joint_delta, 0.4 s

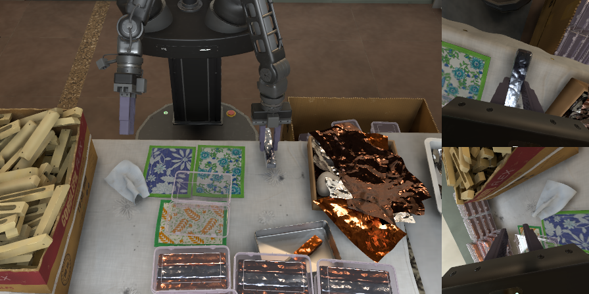R joints -75 58 -74 123 -66 -18 9, 606 -129 211, 71 -4 -71, -70 5 -71, 35. L joints -32 49 -51 115 47 23 -43, 505 263 41, 17 1 -99, -7 100 0, 29. Torso joints 554. Camera 1421 125 1063, -66 -1 -75, -1 100 0

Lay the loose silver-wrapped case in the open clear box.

R501503500500503498498500 L425489450443405611475497 T501
